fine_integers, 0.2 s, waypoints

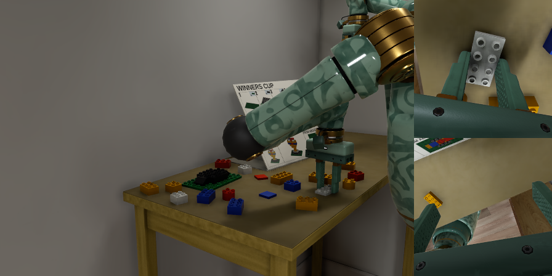R 543 -361 1134, 0 0 -100, 0 -100 0, 110. L 313 83 815, 0 0 -100, 99 11 0, 31. Base. Camera -269 876 1134, 80 -57 -19, -58 -81 -2
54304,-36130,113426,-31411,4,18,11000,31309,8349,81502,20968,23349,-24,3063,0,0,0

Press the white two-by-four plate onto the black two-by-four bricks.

54309,-36139,113421,-31408,10,15,11000,31468,8453,82567,20974,23357,-32,2062,9,-9,-4
